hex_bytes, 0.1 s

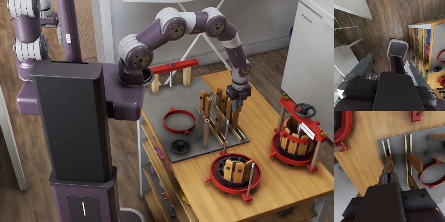R 312 1267 1536, 1 100 0, -94 1 -35, 11. L -496 1023 1693, 0 100 0, 100 0 -8, 94. Base. Camera 1408, 0 64 77, 100 -1 0

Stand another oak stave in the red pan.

88681F740805802858FFF800800800800800800000800800800
